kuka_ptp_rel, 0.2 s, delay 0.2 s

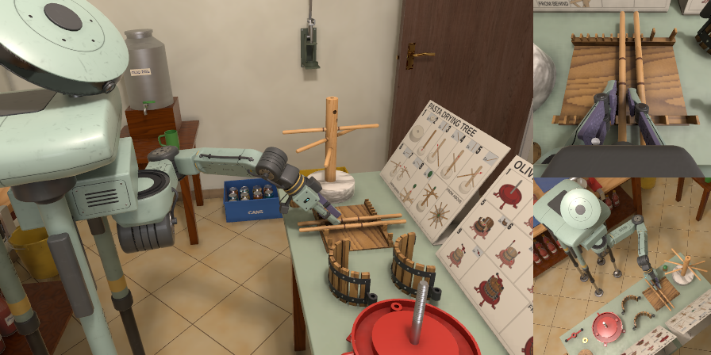R joints -86 87 81 134 -68 -65 -40, 712 83 35, 66 -14 -74, -20 -98 0, 18. Torso joints 557. Base. Camera 302 -783 648, 22 86 -45, 96 -28 -5

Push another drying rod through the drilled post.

PTP_REL {A1 -0.04, A2 -0.01, A3 0.00, A4 -0.01, A5 -0.02, A6 0.02, A7 0.06}
GRIP(0.0)
